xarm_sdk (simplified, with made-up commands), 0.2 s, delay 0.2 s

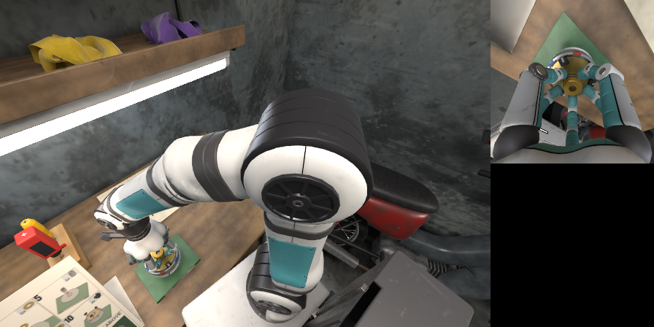R 343 212 117, 0 0 -100, -2 -100 0, 38, tips 0 -28 147, 26 -9 146, 16 22 146, -15 21 146, -25 -8 146. Base. Camera 5 139 730, 56 -43 -71, -61 -79 0
arm.set_servo_cartesian([342.7, 211.7, 116.8, 179.8, -0.1, -1.3])
arm.set_gripper_position(204)
arm.move_thumb(0.0, -27.7, 146.5)
arm.move_index(26.2, -8.7, 145.9)
arm.move_middle(16.1, 21.9, 146.2)
arm.move_ring(-15.0, 21.4, 145.6)
arm.move_little(-24.7, -8.3, 145.7)
base.move(0.0, 0.0, 0.0)

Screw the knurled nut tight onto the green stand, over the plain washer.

arm.set_servo_cartesian([342.6, 211.9, 117.1, 180.2, 0.2, 46.3])
arm.set_gripper_position(223)
arm.move_thumb(0.0, -28.7, 147.1)
arm.move_index(28.2, -8.7, 146.9)
arm.move_middle(16.1, 23.2, 146.5)
arm.move_ring(-17.2, 24.0, 146.1)
arm.move_little(-27.7, -9.2, 146.3)
